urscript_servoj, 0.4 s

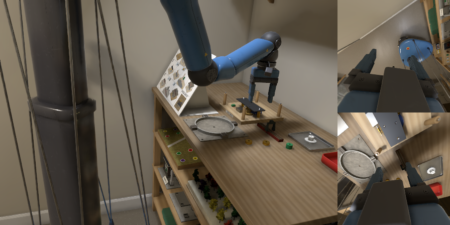R joints 34 18 93 0 -111 -57, 457 -469 986, -1 0 -100, 39 -92 0, 66. L joints 38 -3 116 0 -114 -38, 338 416 974, 0 0 -100, 0 -100 0, 94. Torso joints 802. Base. Camera -678 -551 1367, 85 36 -39, 40 -92 4
servoj([0.5896, 0.3069, 1.6250, -0.0056, -1.9373, -0.9881]) # right
rq_move(75) # right
servoj([0.6604, -0.0443, 2.0329, -0.0018, -1.9873, -0.6616]) # left
rq_move(0) # left
set_torso([0.802])
set_base([0.000, 0.000, 0.0000])

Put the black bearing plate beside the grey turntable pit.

servoj([0.4358, 0.4699, 1.3650, -0.0025, -1.8387, -1.1007]) # right
set_base([0.000, 0.000, 0.0001])
